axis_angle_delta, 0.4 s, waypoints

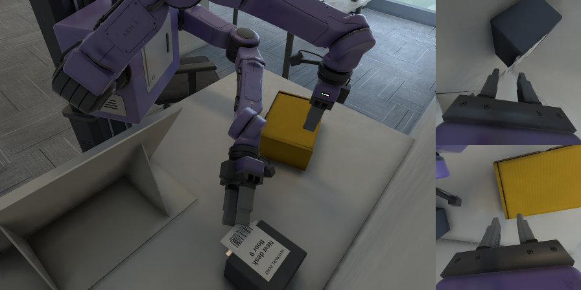R 562 -93 164, -6 1 -100, 18 98 0, 36. L 431 -370 88, 9 -91 -40, 55 -29 78, 40. Base. Camera 442 -681 596, -13 70 -70, 97 24 5

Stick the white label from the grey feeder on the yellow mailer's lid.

right position: 0.0 0.1 0.0
left position: 0.2 -1.1 -0.2; rotation: -0.90 -0.44 0.00 0.7
